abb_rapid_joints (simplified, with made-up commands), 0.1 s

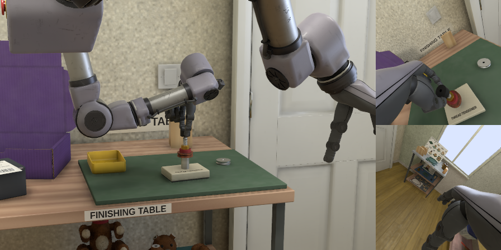R joints -45 118 120 16 -27 103, 486 -386 270, 0 0 -100, 100 0 0, 96, tips 15 -12 123, 26 105 124, 5 106 125, -16 106 122, -40 102 103. L joints 6 2 103 -39 -111 86, 389 391 155, -1 2 -100, 17 -99 -2, 13, tips 15 -27 124, 22 -66 126, 5 -45 63, -12 -43 56, -28 -40 51. Torso joints 787. Base. Camera -78 -1260 524, 27 94 -20, 96 -28 0
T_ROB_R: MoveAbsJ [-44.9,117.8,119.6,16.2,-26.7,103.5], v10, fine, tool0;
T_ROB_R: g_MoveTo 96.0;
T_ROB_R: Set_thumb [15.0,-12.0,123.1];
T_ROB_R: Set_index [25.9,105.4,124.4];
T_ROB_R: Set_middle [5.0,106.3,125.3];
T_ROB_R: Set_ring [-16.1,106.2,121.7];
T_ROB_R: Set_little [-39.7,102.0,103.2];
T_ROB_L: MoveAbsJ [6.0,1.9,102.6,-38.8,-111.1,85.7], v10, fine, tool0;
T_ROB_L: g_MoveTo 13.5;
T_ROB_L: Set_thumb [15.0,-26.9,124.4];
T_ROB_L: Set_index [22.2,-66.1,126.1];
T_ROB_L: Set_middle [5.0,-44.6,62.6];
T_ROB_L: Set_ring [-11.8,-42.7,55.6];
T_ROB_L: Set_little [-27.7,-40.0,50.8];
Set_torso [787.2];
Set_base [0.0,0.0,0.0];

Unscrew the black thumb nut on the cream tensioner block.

T_ROB_R: MoveAbsJ [-44.9,117.9,119.5,16.0,-26.6,103.7], v10, fine, tool0;
T_ROB_L: MoveAbsJ [5.5,1.8,103.2,-38.7,-109.6,84.0], v30, fine, tool0;
T_ROB_L: g_MoveTo 12.6;
T_ROB_L: Set_thumb [14.4,-26.4,124.4];
T_ROB_L: Set_index [22.2,-66.2,126.1];
T_ROB_L: Set_middle [5.0,-44.7,62.6];
T_ROB_L: Set_ring [-11.6,-42.7,55.5];
T_ROB_L: Set_little [-27.3,-39.3,51.4];
Set_base [0.0,0.1,0.0];
